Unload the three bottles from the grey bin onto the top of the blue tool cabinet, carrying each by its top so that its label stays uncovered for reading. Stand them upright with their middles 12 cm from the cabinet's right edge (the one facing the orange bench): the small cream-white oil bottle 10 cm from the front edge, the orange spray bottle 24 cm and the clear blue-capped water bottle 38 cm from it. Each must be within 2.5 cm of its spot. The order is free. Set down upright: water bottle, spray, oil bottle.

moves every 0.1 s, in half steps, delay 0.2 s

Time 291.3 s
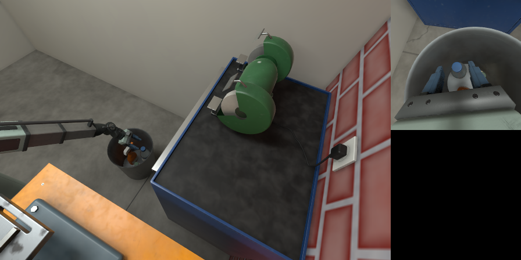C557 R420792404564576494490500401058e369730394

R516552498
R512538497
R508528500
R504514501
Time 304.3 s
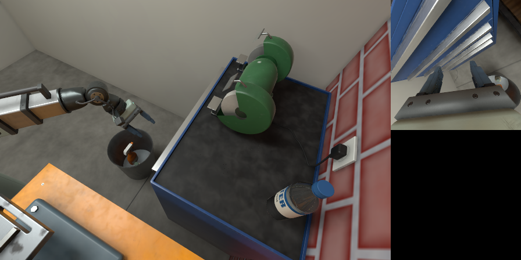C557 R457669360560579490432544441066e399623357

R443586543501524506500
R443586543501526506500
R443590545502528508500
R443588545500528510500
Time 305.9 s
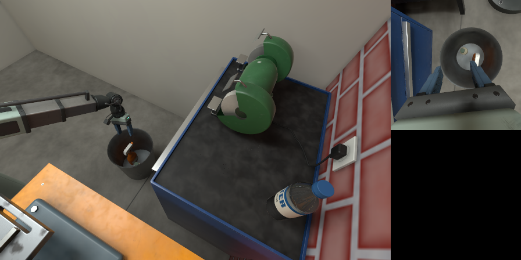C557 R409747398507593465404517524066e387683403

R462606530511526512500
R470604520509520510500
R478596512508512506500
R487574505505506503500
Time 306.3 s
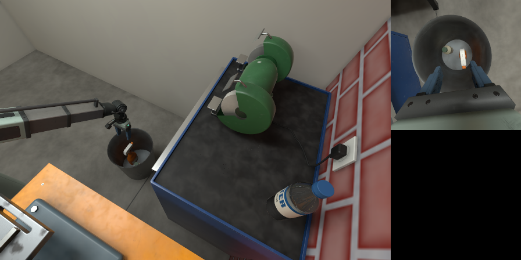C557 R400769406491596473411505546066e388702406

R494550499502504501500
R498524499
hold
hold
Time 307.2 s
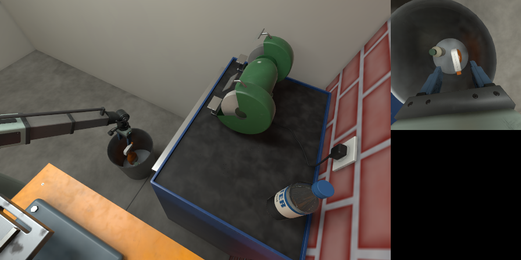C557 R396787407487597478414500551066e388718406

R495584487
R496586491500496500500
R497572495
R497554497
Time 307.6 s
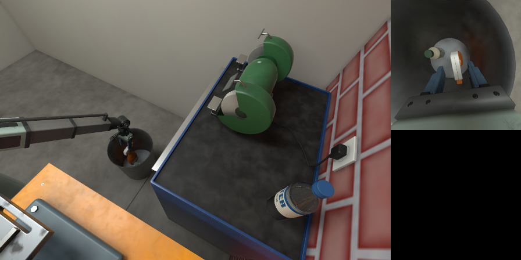C557 R395801404488597477412500548054e387731404

R500538498
R500526498
R500514498
R500504500
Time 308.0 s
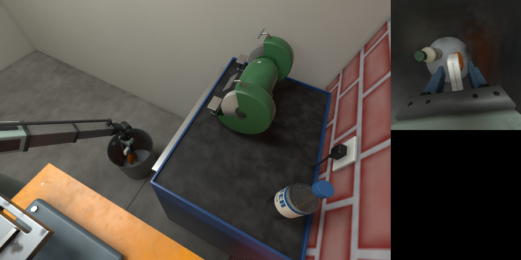C557 R395814403488597477412500547054e387743404

hold
R500500500500500500460
R500500500500500500460
R500500500500500500460
R500500500500500500460
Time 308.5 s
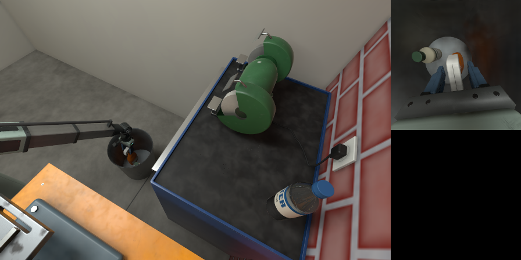C557 R395816403488597477412500547054e387744404

R500500500500500500460
R500500500500500500466
hold
hold
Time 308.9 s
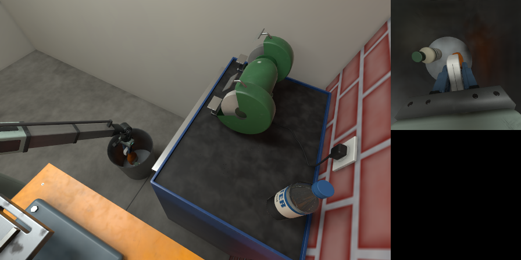C557 R395816403488597477412500547028e387744404

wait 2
R500484500
R500466500
R500440500
R500418500
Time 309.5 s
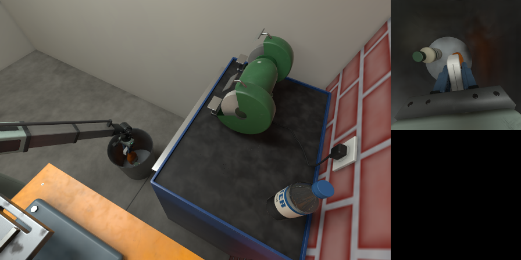C557 R395814403488597477412500547028e387744404

R500400500
R500388500
R502384500500498500500
R504386499
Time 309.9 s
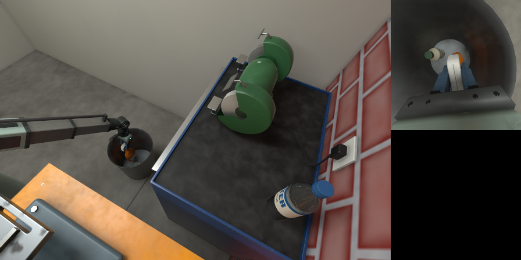C557 R395796403488596477412500547028e387729403

R503388497
R505386495500498500500
R507388494500496500500
R509386494
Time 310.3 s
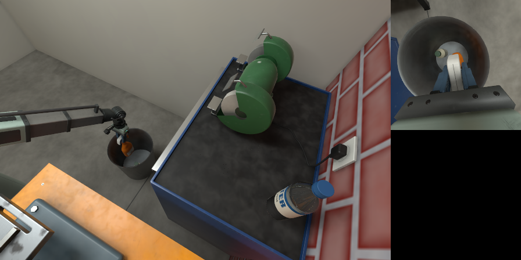C557 R395772403488596477411500547028e386707402

R512388491501496498500
R515388486502494500500
R518390483500492500500
R522390480498490500500
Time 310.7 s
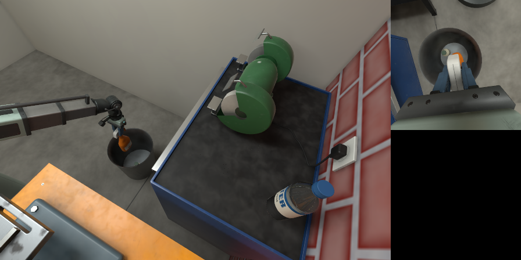C557 R397748401489597477410500544028e386685400

R525394477500488498500
R529394474500488500500
R532392471500488500500
R535398473500486498500
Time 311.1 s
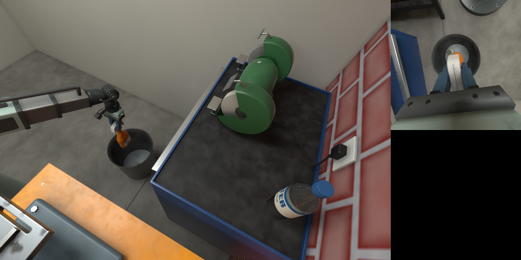C557 R402724396491597476407500536028e388665396

R536396469500486498500
R537398468500486500500
R539400466500484500500
R541398465500484498500
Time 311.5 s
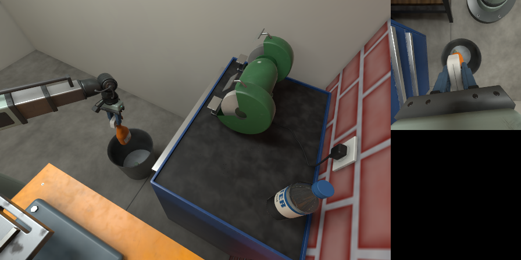C557 R410702390493597475404500527028e393645391

R539400466500484498500
R543400465500484500500
R543402465500482500500
R542404463500482498500
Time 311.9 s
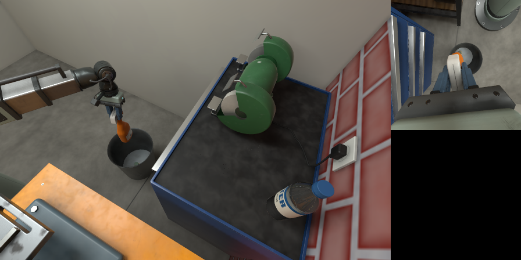C557 R418680382496597475401500515028e398627384

R544402460498484499500
R548402461498484500500
R547406464500482500500
R550404459500482498500
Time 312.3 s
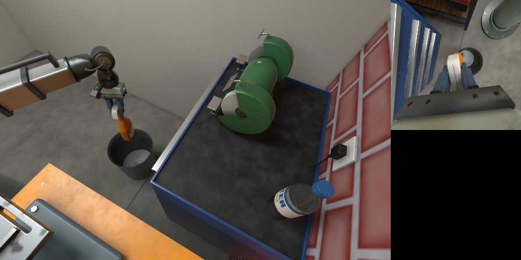C557 R428660374499597474400500503028e405609378

R550406459500482498500
R550408459500482500500
R551410457500482500500
R555410456500482498500
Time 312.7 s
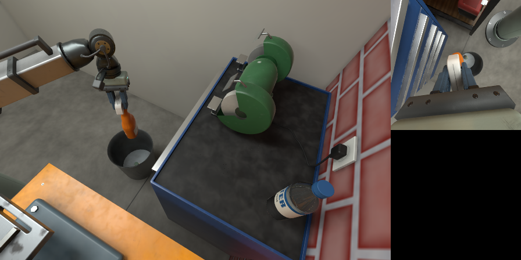C557 R438640365503597474401500489028e413591371

R557412455500480498500
R557414455500480500500
R562414450500480500500
R564418451500480498500
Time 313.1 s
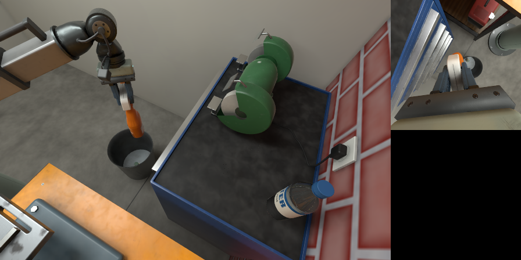C557 R450621356507597475403500475028e422575363

R564424449498480499500
R567426446498480500500
R571430445500480500500
R575436444500480500500
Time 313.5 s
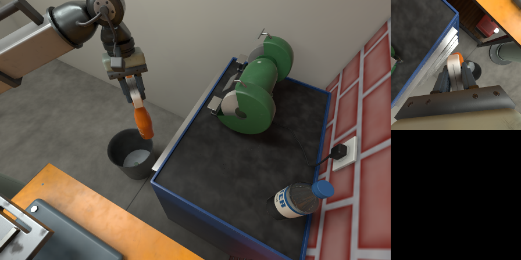C557 R463604345510597476408500460028e434559353

R577442444500480498500
R581446443500478498500
R582452441500478500500
R584458440500480500500
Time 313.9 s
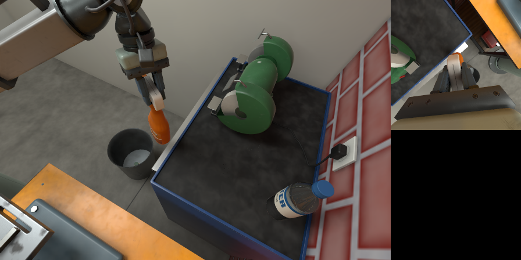C557 R480591332514597478415500447028e448547342

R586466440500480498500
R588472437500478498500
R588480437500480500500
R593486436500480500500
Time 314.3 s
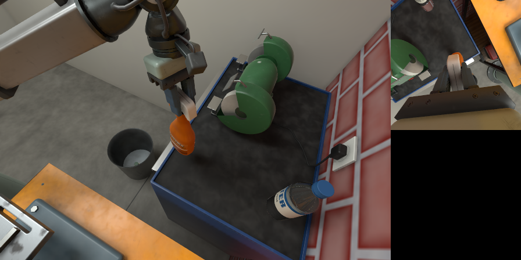C557 R498583319517597480425500434028e464538329

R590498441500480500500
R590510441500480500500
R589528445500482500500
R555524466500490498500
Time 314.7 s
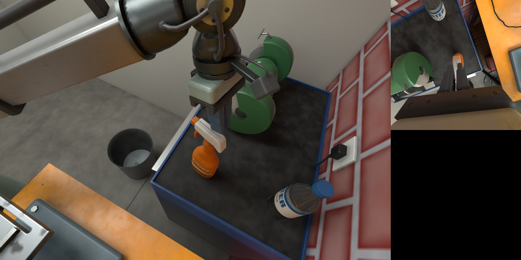C557 R518581305520597484436500423006e482535316

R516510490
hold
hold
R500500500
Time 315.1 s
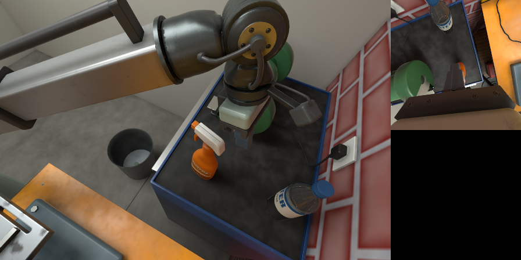C557 R528585299521597485441500419000e493538308

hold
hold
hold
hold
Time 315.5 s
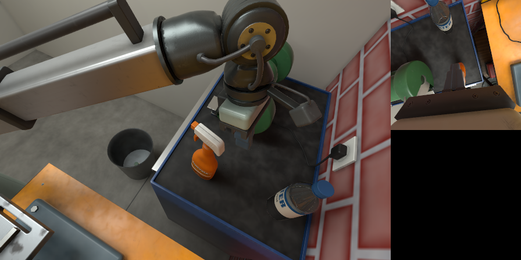C557 R528585299521597485441500419000e492538308

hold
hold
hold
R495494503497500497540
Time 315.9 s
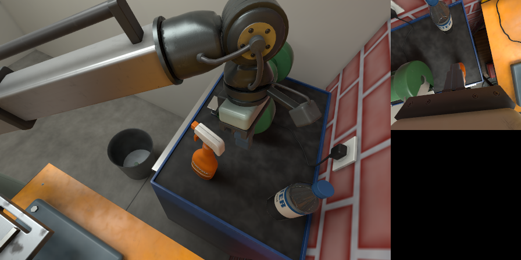C557 R528585299521597485441500419000e492538308

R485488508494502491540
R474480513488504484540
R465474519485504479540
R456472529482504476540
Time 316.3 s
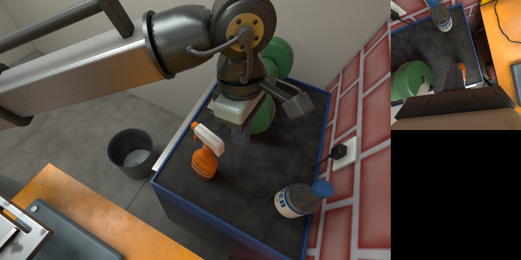C557 R526583300525595481440500420000e489538310

R453474534479506474540
R452480539479506474540
R455484536482504478540
R466490529487504482500
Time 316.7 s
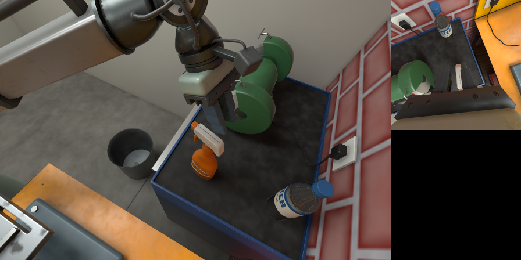C557 R516577307541585467437500422030e473538322

R478494520491502488500
R488496509
hold
hold
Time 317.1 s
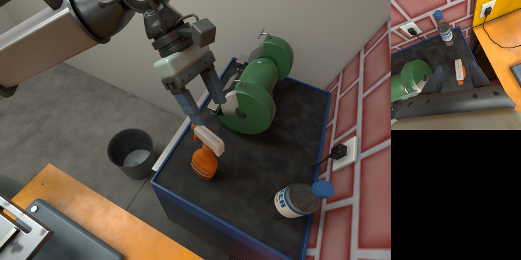C557 R510575312550577459436500423065e459541332

hold
R503514497500502500489
R505528495
R508548490500502500500
R513564486500502500500
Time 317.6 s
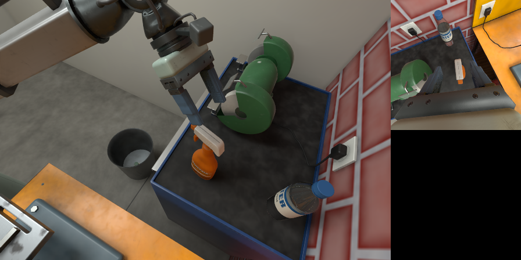C557 R510576312549577459435500424065e459542333

R517574484
R517576484
R513562486
R510546491
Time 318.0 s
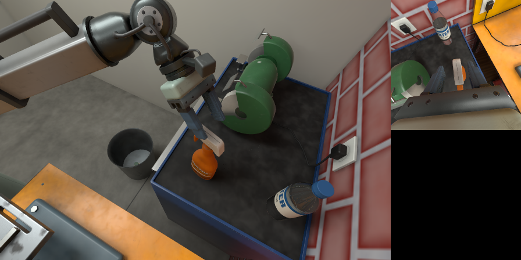C557 R512589309549576458435500424054e461554331

R507532494
R505524497
R503512497
hold
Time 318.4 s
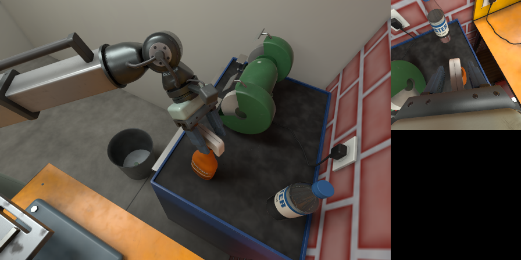C557 R515600307549576458434500424054e463563329

R500500500
R498500500500500500460
R500500500500502500460
R500500500500502500460
R500500502500500500460
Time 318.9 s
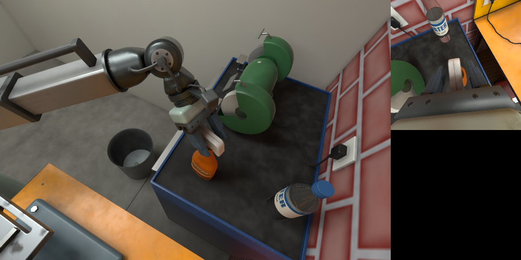C557 R515602307549576458435500424054e463565328

R500500500500500500460
R500500500500500500466
hold
hold
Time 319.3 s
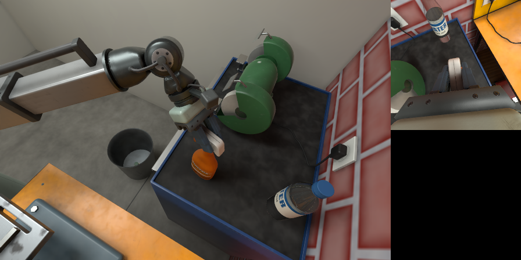C557 R515602307549576458434500425028e464565329

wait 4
R502488500
R504474499
R513460493
R527454485
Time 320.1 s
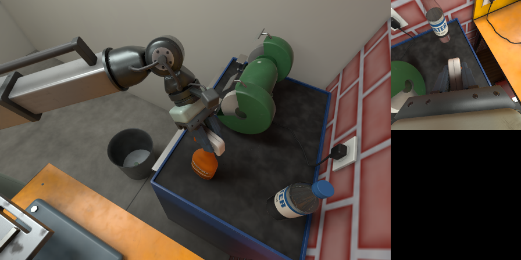C557 R515600307548577458434500425028e464564329

R549460473500502500500
R569472462
R580486456498504499500
R580498456
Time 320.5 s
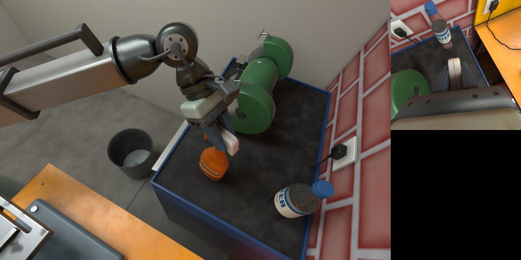C557 R523593303548577458433500425028e470557326

R569516464500502500500
R549530472
R529534483
R513532493
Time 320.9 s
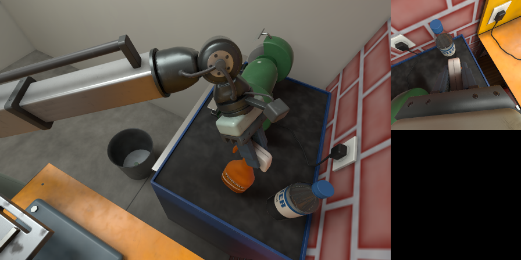C557 R539594294547577456432500427028e487557319

R504526499
R502520500
hold
hold
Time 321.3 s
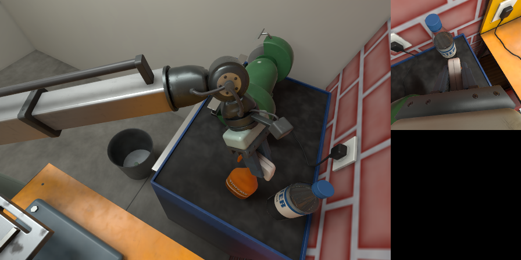C557 R542601292547577456432500427028e491563316

R500498500
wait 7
R500500500500500500538
hold
R498502500
hold
hold
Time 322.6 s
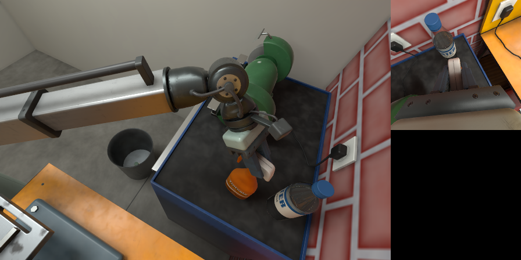C557 R542602292547577456432500427028e491564316

hold
hold
hold
hold
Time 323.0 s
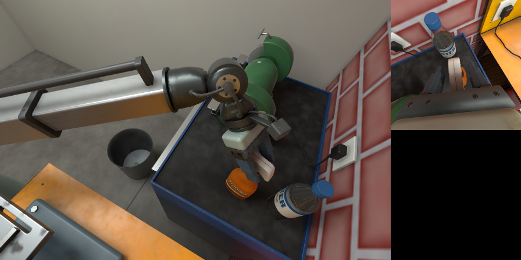C557 R542602292547577456432500427061e491564316

hold
R494486508
R485470516
R472448528
R462432536
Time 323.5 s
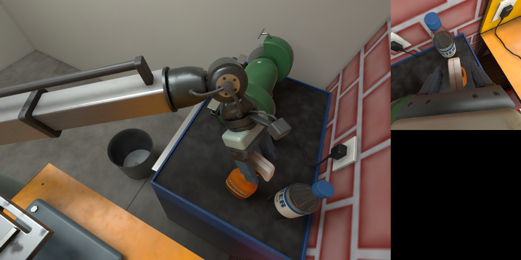C557 R542601292547577456432500427066e490563317

R455418542
R451418543
R453442543502498500500
R451470543503494497500
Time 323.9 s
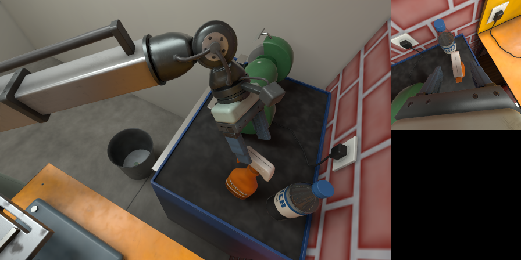C557 R534587300547576456432500427066e483551323

R445508544507488496500
R440540548511482495500
R436564551515480494500
R436576551515480494500
